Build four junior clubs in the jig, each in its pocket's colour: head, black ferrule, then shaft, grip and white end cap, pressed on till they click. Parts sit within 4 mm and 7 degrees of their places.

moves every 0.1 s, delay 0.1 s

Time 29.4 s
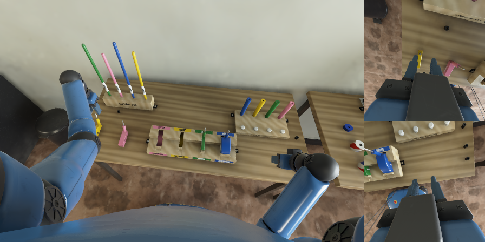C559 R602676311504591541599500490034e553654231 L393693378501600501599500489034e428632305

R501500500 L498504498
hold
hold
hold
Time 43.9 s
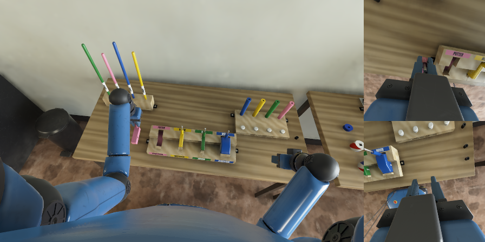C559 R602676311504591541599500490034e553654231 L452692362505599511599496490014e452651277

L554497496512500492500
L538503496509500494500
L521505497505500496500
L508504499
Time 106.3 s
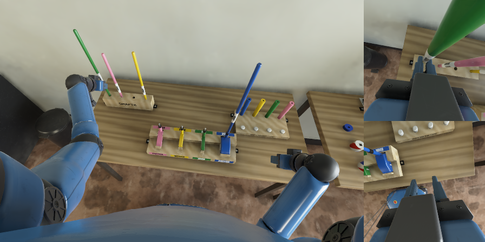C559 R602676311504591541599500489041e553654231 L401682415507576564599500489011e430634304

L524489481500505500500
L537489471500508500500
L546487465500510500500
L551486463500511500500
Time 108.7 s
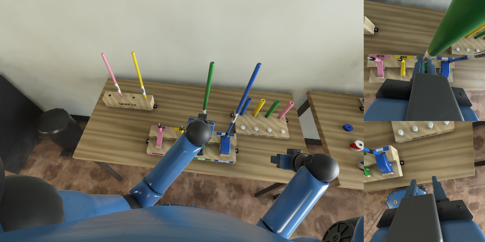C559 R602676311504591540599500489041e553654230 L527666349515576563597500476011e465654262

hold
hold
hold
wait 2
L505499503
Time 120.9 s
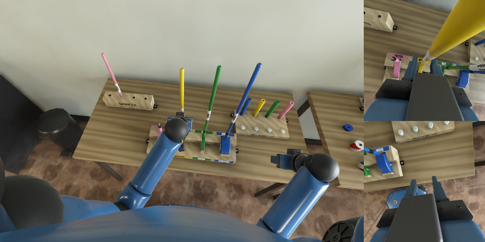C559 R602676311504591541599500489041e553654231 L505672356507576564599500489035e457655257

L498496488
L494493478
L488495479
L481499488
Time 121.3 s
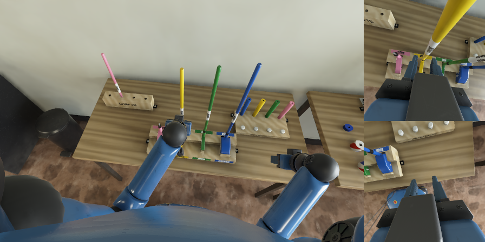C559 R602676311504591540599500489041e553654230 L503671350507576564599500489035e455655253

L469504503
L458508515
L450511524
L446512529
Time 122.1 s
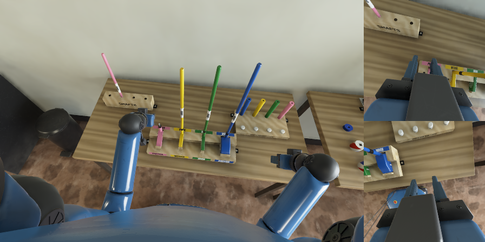C559 R602676311504591541599500489041e553654231 L464678365507577564599500489035e453655250

L444513532
L445515532
L447516534
L450517537
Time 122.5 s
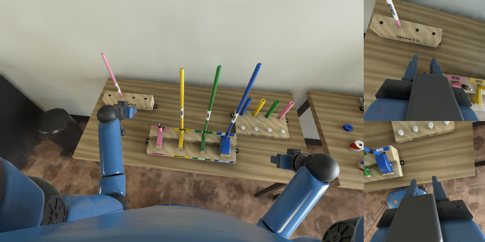C559 R602676311504591541599500489041e553654230 L439685379507576564599499489035e451654263

L455519542
L461521546
L473521549
L485518548
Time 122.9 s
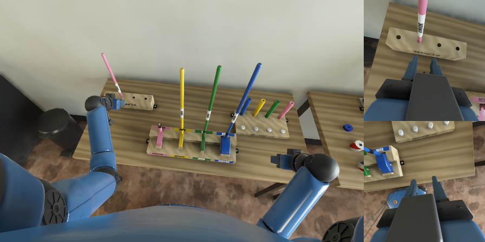C559 R602676311504591541599500489041e553654230 L421694398507576564599500489035e443649282

L496513540
L502507529
L504503515
hold
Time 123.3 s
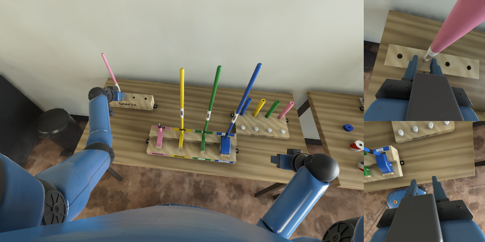C559 R602676311504591540599500489041e553654230 L418699413507576564599500489035e438639299

hold
hold
hold
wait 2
L500499500500500500465
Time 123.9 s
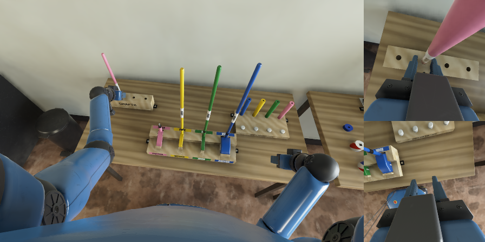C559 R602676311504591540599500489041e553654230 L419699413507576564599500489035e438639301

hold
hold
hold
hold
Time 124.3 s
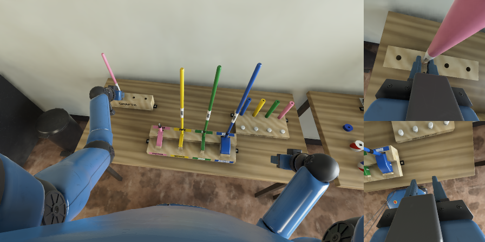C559 R602676311504591540599500489041e553654230 L419699413507576564599500489013e438639301

hold
L500492500
L500478500
L500466500
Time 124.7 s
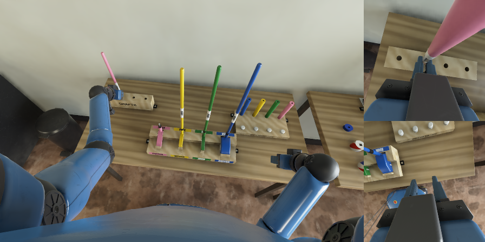C559 R602676311504591540599500489041e553654230 L419696413507577564599500489011e438639300

L500461500
L502466497
L504478493
L512486483
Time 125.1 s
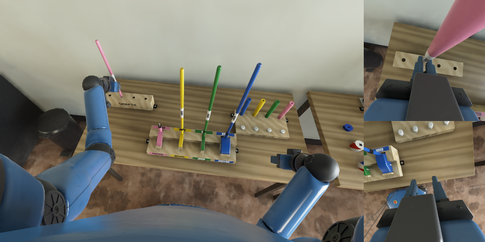C559 R602676311504591540599500489041e553654230 L419682412507576564599500489011e439640299

L522487468
L531486456
L537485451
L540486449
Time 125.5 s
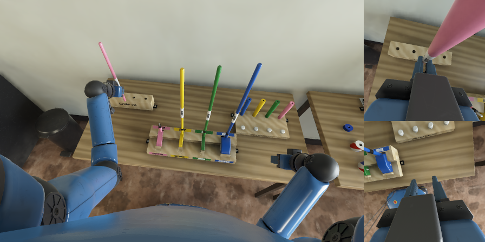C559 R602676311504591540599500489041e553654230 L430676397507576564599500490011e444647286

L541488449
L542490451
L544490452
L547491454
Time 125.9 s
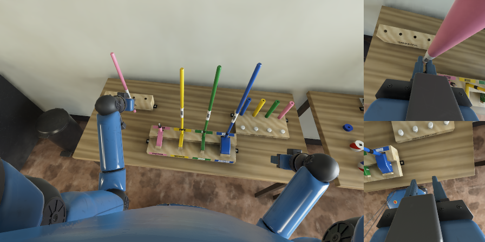C559 R602676311504591540599500489041e553654230 L448670376506576564599500490011e451654266

L549492456
L546493462
L540496470
L528498481
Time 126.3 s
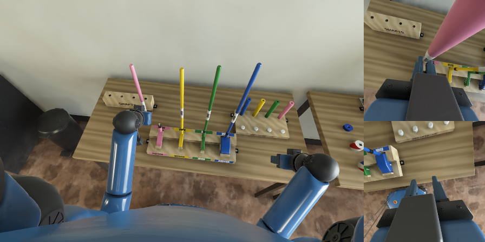C559 R602676311504591541599500489041e553654231 L467667358506576564599501490011e453655250

L514499492
L504500498
hold
hold
hold
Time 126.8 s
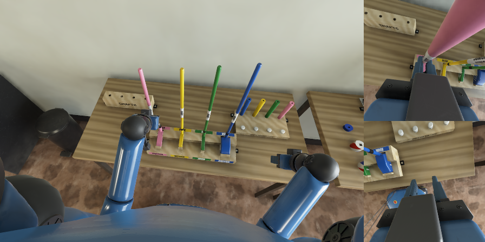C559 R602676311504591540599500489041e553654230 L473666354507577564599500489011e452655246

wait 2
L505500504
L509500509
L510500510
L509500509
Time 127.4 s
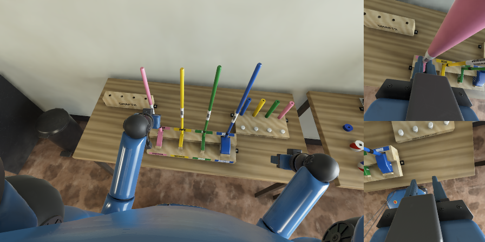C559 R602676311504591541599500489041e553654231 L475667356507576564599500489011e453655248

L507501506
L503502503
L501503501
L500504500
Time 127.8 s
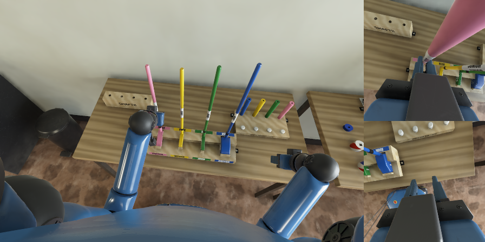C559 R602676311504591540599500489041e553654230 L478667359507577564599500489011e453655251

L500505499
L500507499
L500511500
L500514500
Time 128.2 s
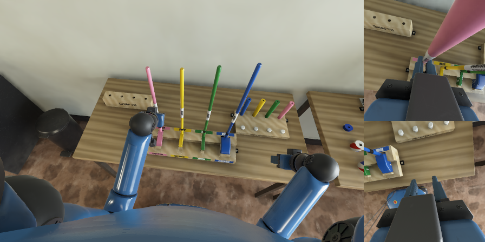C559 R602676311504591540599500489041e553654230 L478670359507577564599500489011e453655250

L499516500498500500500
L499518499496500501500
L499519499
L499517500
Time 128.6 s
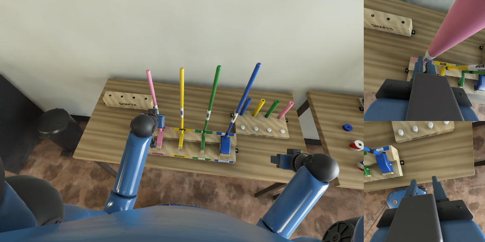C558 R602676311504591541599500489041e553654232 L478673360507576565599500489011e453655251

L499510500497501500500
L500503500499501500500
L500501500499500500500
hold
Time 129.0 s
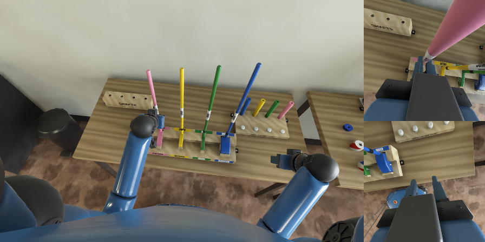C559 R602676311504591541599500489041e553654231 L478672359507576565599500489011e453655249

hold
L500501500
L500501500499500500529
hold
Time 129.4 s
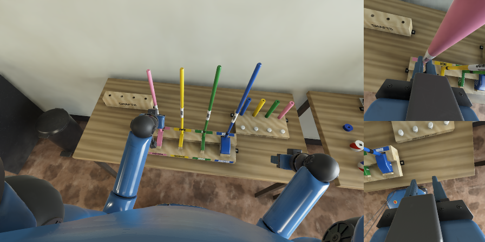C559 R602676311504591541599500489041e553654231 L478672359507576565599500489011e453655249

hold
hold
hold
hold
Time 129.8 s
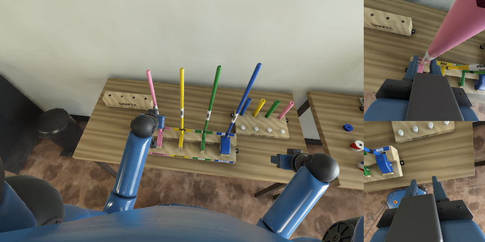C559 R602676311504591540599500489041e553654230 L478673359507577564599500489039e453655249

L499499498
L497497488499500500500
L493494477497500500500
L483494470494500501500
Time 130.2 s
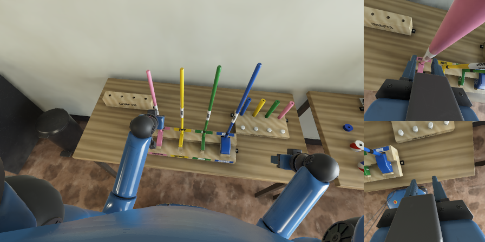C559 R602676311504591540599500489041e553654230 L477672357507577563599500489040e452655247

L472496468491501501500
L459499471488501501500
L448502476487500502500
L442504483489500502500
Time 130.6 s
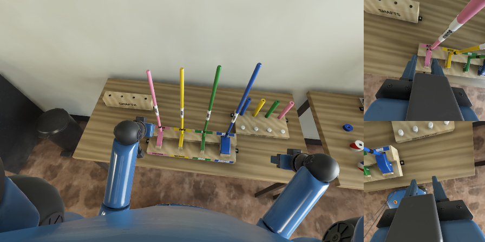C559 R602676311504591541599500489041e553654231 L466670344507584553599500488040e452654241

L441506487492500501500
L442508485494499501500
L447509482
L460509482
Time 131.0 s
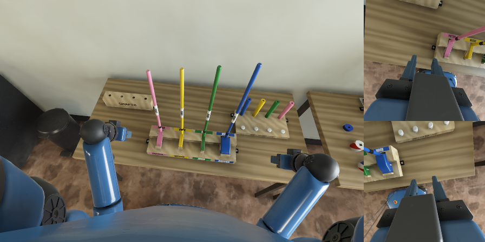C559 R602676311504591540599500489041e553654230 L441673336506591542599499488040e456654242

L473507484499499501500
L486504491
hold
hold
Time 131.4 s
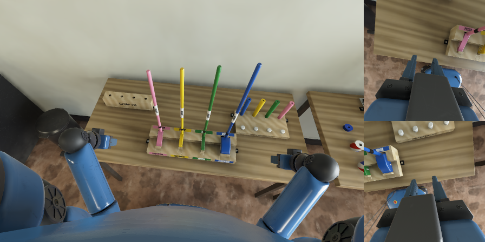C559 R602676311504591541599500489041e553654231 L429676330505591541599499489040e459654241

hold
hold
B499497503
B496492507
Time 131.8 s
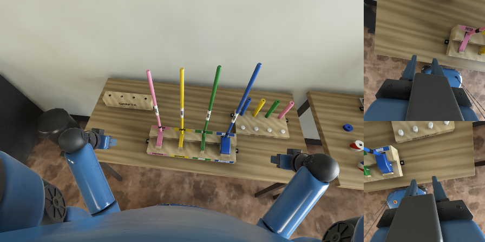C559 R602676311504591540599500489041e553654230 L428676330504591540599500489040e459654241

B493486512
B490481517
B487475523
B485471527
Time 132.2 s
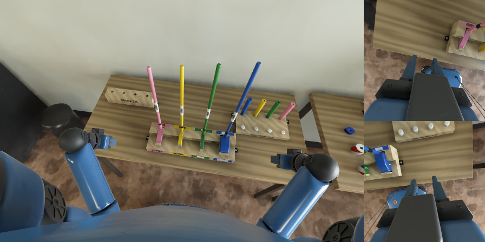C559 R602676311504591540599500489041e552654231 L428676330504591540599500489040e458654242

B483467530
B482463534
B481459537
B479457539
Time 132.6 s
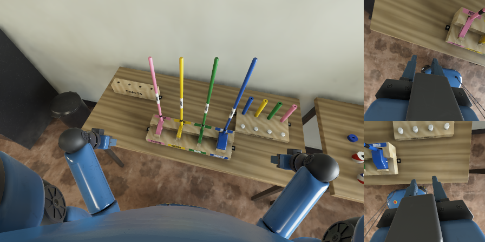C559 R602676311504591540599500489041e552654231 L429676330505591540599500489040e457654243

B478455541
B478454542
B478454542
B478454542
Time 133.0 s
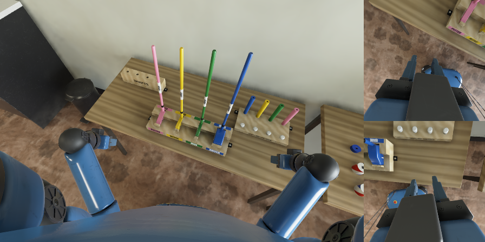C558 R602676311504591541599500489041e551654232 L428676330504591541599500489040e457654243

B478455542
B479457540
B480459537
B482462534
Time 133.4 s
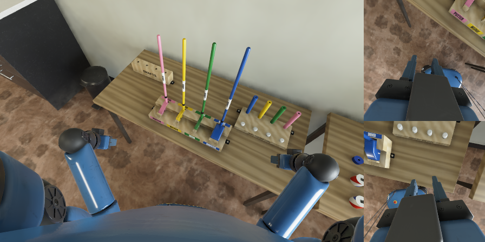C559 R602676311504591541599500489041e551654231 L428676330504591541599500489040e457654243

B483465532
B485470528
B487475523
B490480519
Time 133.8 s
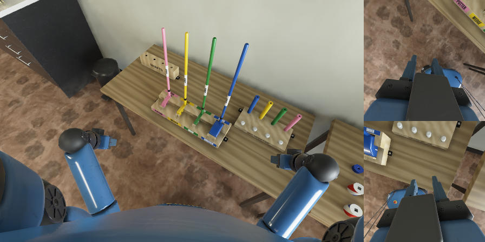C559 R602676311504591541599500489041e551654231 L428676330504591541599500489040e457654242

B492485514
B495491509
B498496504
hold
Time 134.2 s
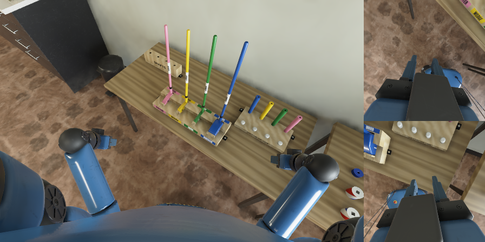C558 R602676311504591541599500489041e553654231 L428676330504591541599500489040e458654241

hold
hold
hold
hold
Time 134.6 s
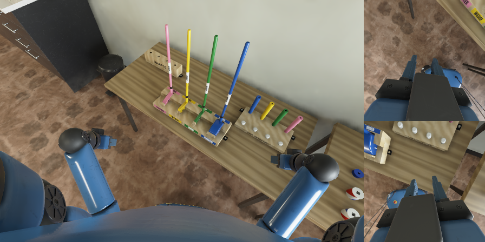C559 R602676311504591540599500489041e553654230 L428676330504591540599500489040e459654240

R510502511504501499505
R520506524508502498500
R530512534513503497500
R537518541517504496500
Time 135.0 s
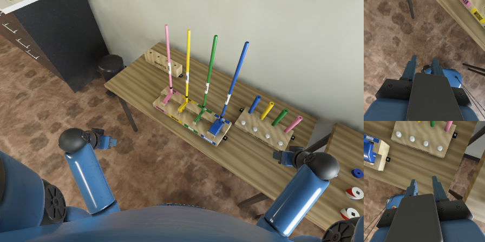C559 R608678318507588548599499488041e555655233 L428676330504591541599500489040e459654241

R540523542520506495500
R539525540521507495500
R537528539520507495500
R536530539519507495500
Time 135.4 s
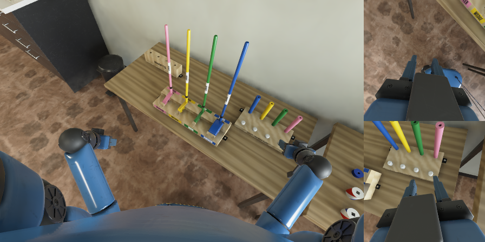C559 R625688336517570570598498479046e559655237 L428676330504591541599500489040e459654241

R535531540518508496500
R533530541516508496500
R528525540513507497500
R524519538510506498500
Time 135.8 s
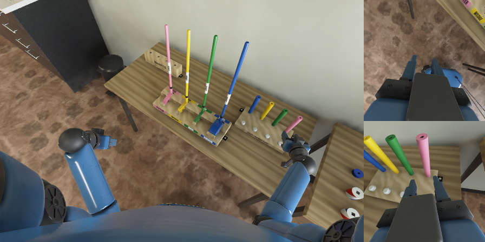C559 R639701354528549582595499468046e568654247 L428676330504591541599500489040e459654241

R517512531506504498500
R510506522
R504502512
R501500504
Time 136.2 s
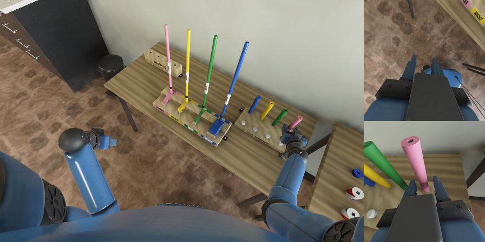C559 R646706366533542584593500464046e578651259 L428676330504591540599500489040e459654240

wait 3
R500500500500500500460
R500500500500500500460
R500500500500500500460
hold
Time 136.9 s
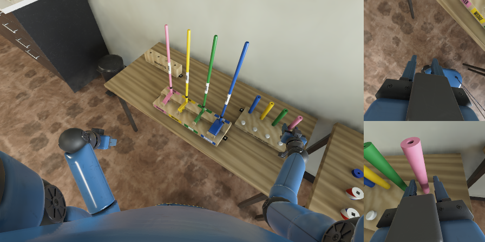C559 R646706366533543584593500464046e578651260 L428676330504591540599500489040e459654241

hold
R500499500500500500467
hold
hold
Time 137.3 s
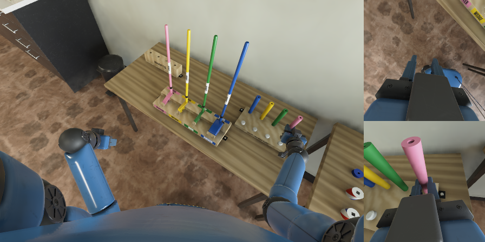C559 R646706366533543584593500464018e578651260 L428676330504591541599500489040e459654241

R500492500
R500479500
R500466500
R499459499
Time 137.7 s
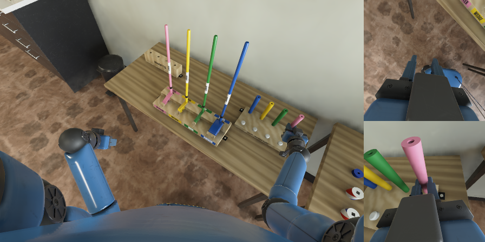C559 R646702366533543584593500464018e577651259 L428676330504591540599500489040e458654241

R496452500501499500500
R492445501
R487441502
R482441502
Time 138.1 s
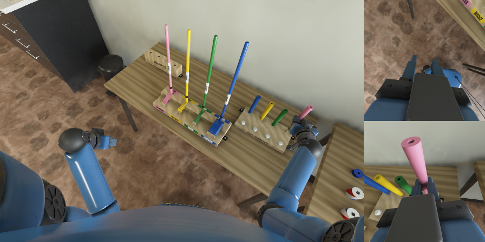C559 R644681366532542585593500464018e574653255 L428676330504591541599500489040e459654241

R478441503501499500500
R475442504
R472443506501498500500
R470444507
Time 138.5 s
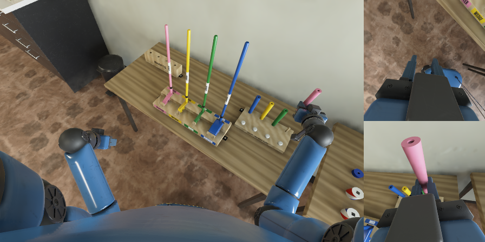C559 R635655367532542585594500465018e572653255 L428676330504591541599500489040e459654241

R468446507
R465448508500499500500
R463449510500498500500
R461451511500498500500
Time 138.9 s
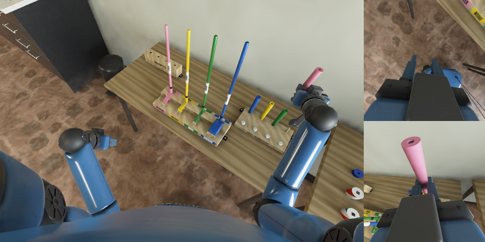C559 R621632370531541586594500466018e572652261 L428676330504591541599500489040e459654241

R460453512
R458455513500499500500
R456457514501498500500
R454460515
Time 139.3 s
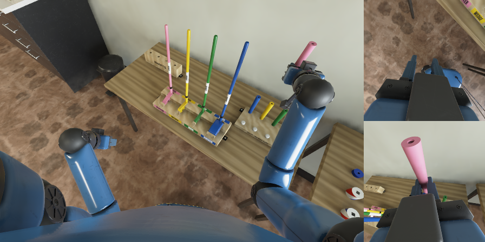C559 R603611375529541586595500468018e571647275 L428676330504591541599500489040e459654241

R452463517500498500500
R451465519
R449468520500498500500
R447471521
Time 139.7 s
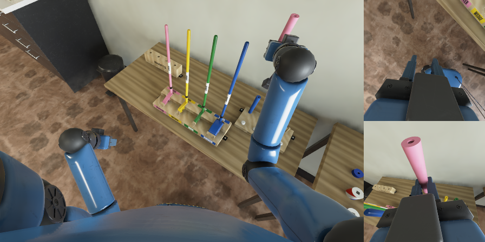C559 R582594382527541587595500470018e564639291 L428676330504591541599500489040e459654241

R447476522500499500500
R446479523500499500500
R445482524500498500500
R444486525
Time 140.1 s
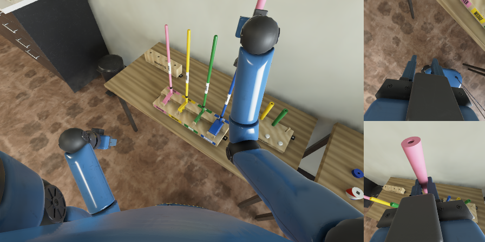C559 R559583392526541587596500472018e550629302 L428676330504591540599500489040e459654241

R443490526
R443494526500498500500
R443497526
R444501527
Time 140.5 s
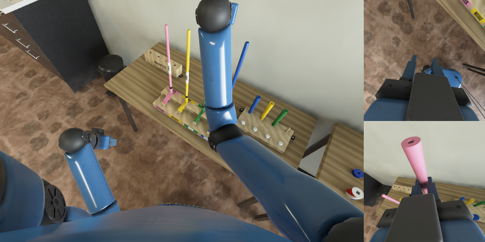C559 R534579403524542588596500473018e536619307 L428676330504591541599500489040e459654241

R444505528500499501500
R445509527500498501500
R446513526
R449518525
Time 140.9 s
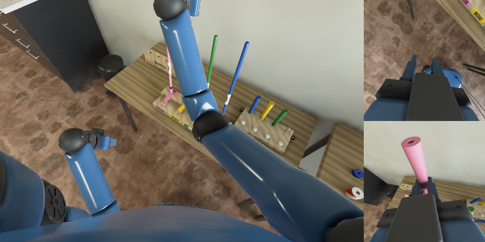C559 R509581415523542588597500475018e524608310 L428676330504591541599500489040e459654241

R459521520500498500500
R474522512
R488518506
R497511503
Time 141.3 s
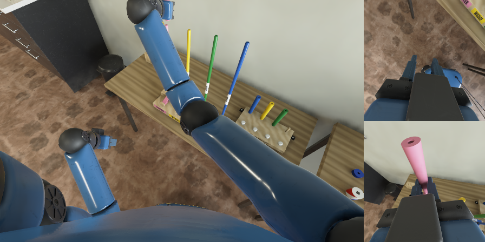C559 R491589423522542588597500476018e517599310 L429676330504591540599500489040e459654241

hold
hold
hold
hold
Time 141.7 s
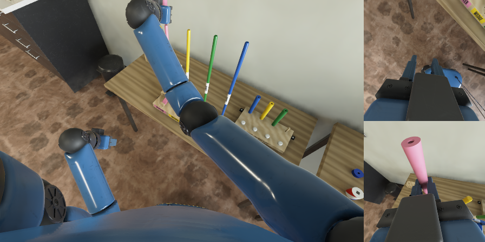C559 R490592424521542588597500477018e516599310 L428676330504591541599500489040e459654241

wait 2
R501503500
R500507500
R500507500
R500505500
